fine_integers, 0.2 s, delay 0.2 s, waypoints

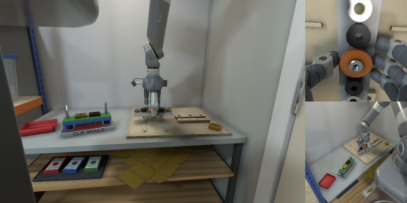R 570 -256 66, 2 -1 -100, 100 -7 2, 49, tips 0 -37 175, 30 35 178, 0 35 178, -30 35 177. Camera -124 -149 292, 96 -14 -25, -15 -99 1
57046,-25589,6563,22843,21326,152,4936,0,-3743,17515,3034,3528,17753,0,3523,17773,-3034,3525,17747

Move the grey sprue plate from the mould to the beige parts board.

57046,-25588,4563,22843,21324,153,3438,0,-843,16610,3034,1853,17356,0,1844,17376,-3034,1938,17351
